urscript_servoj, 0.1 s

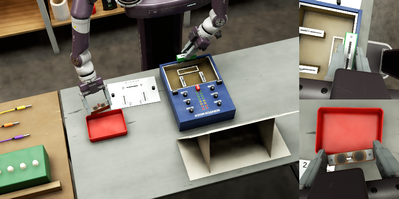R joints 42 51 10 101 -85 -26 37, 475 -429 94, 52 11 -84, 20 -98 -1, 84. L joints -14 32 19 123 -85 -34 10, 339 -10 140, -1 -57 -82, -100 1 1, 21. Torso joints 820. Base. Camera 1487 -418 1492, -57 12 -81, 25 97 -4
servoj([0.7250, 0.8940, 0.1710, 1.7543, -1.4911, -0.4483, 0.6394]) # right
rq_move(28) # right
servoj([-0.2435, 0.5588, 0.3363, 2.1525, -1.4798, -0.5945, 0.1734]) # left
rq_move(199) # left
set_torso([0.820])
set_base([0.000, 0.000, 0.0000])

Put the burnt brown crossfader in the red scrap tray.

servoj([0.6638, 0.9869, 0.1383, 1.6585, -1.5013, -0.4286, 0.7145]) # right
rq_move(54) # right
servoj([-0.2355, 0.6403, 0.3532, 2.0668, -1.4490, -0.5914, 0.1373]) # left
rq_move(255) # left
set_base([0.000, 0.000, 0.0002])
